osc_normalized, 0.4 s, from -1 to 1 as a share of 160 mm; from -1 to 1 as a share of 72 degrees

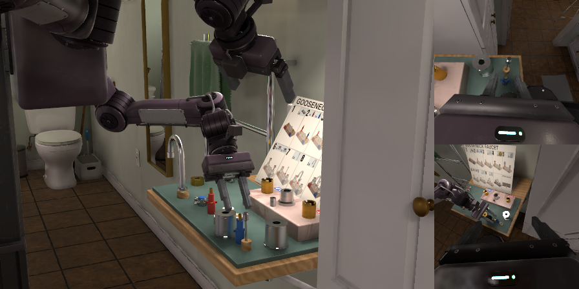R 354 -341 387, 55 40 -73, 47 -87 -11, 110. L 394 -166 101, -6 -67 -74, -100 9 0, 37. Base. Camera -127 -1214 522, 40 89 -23, 91 -41 -1

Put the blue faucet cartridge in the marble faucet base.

[0.000, 0.000, 0.000, 0.000, 0.000, 0.000, -1.00, -0.007, -0.046, -0.193, -0.003, 0.002, 0.000, 0.34, 0.000, 0.000, 0.000]
